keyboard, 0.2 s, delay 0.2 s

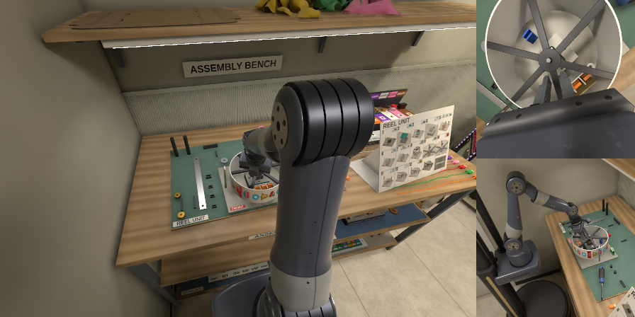R 70 578 504, 7 96 25, 96 0 -27, 21. Base. Camera 688, 0 70 72, 100 0 0

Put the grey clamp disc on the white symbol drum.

> a2 r27 w2
